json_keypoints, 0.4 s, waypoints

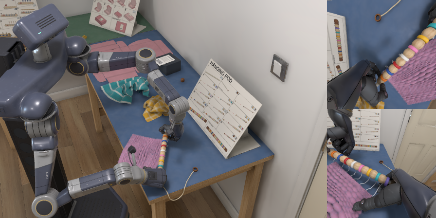R 480 -121 786, 2 50 -87, 99 11 9, 36, tips 60 -13 115, 21 43 119, 5 33 87, -9 37 59, -15 24 69. L 479 80 848, -70 31 -64, -68 -4 73, 9, tips 17 -30 107, 18 -63 109, 6 -45 65, -10 -43 57, -21 -41 52. Base. Camera 642 -1078 1953, -11 77 -63, 99 12 -2
{"right": {"points": [477.4, -180.8, 890.5, 452.0, -124.1, 784.1, 507.6, -117.9, 788.9], "thumb": [59.8, -13.0, 115.2], "index": [21.1, 43.2, 118.8], "middle": [5.2, 33.1, 87.0], "ring": [-9.4, 36.6, 59.2], "little": [-14.7, 23.9, 68.8]}, "left": {"points": [564.1, 42.7, 924.7, 469.7, 79.8, 858.9, 489.3, 80.9, 837.7], "thumb": [17.0, -29.7, 106.7], "index": [18.0, -62.8, 108.5], "middle": [6.3, -44.5, 64.9], "ring": [-10.0, -42.7, 57.1], "little": [-21.5, -41.1, 52.3]}, "base": [0.0, 0.0, 0.000]}

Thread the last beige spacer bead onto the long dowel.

{"right": {"points": [477.3, -180.1, 890.5, 452.5, -123.8, 783.9, 506.3, -117.1, 788.8], "thumb": [59.6, -13.1, 115.9], "index": [20.0, 39.0, 116.6], "middle": [5.2, 33.1, 87.7], "ring": [-9.7, 40.2, 58.4], "little": [-12.5, 24.2, 68.0]}, "left": {"points": [564.8, 36.2, 924.3, 473.4, 73.5, 855.3, 487.0, 74.2, 840.7], "thumb": [18.6, -32.7, 104.8], "index": [18.9, -57.2, 105.8], "middle": [6.3, -44.0, 65.3], "ring": [-10.1, -42.9, 56.9], "little": [-20.9, -40.3, 52.9]}, "base": [0.2, 0.1, 0.000]}
